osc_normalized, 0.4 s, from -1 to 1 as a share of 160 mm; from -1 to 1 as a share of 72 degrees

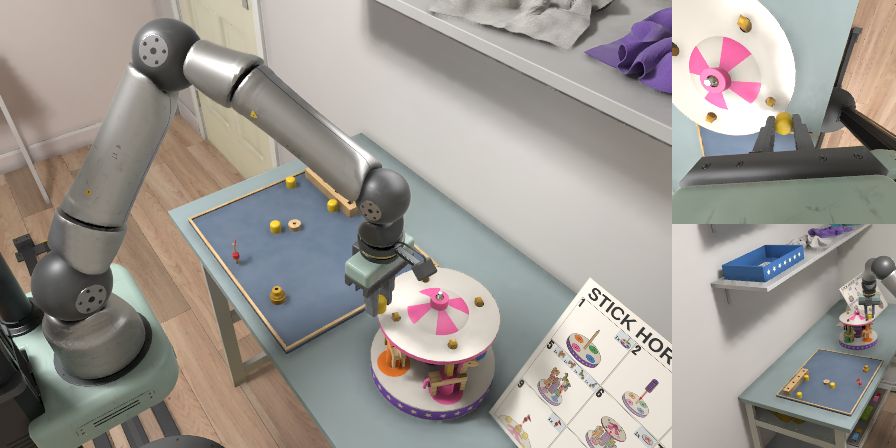R 441 -260 979, -1 0 -100, -98 -21 1, 24. Camera 55 -749 1708, 40 63 -67, 83 -56 -3

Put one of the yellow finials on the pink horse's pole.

[0.301, -0.561, -0.004, -0.004, -0.003, -0.127, 0.99]
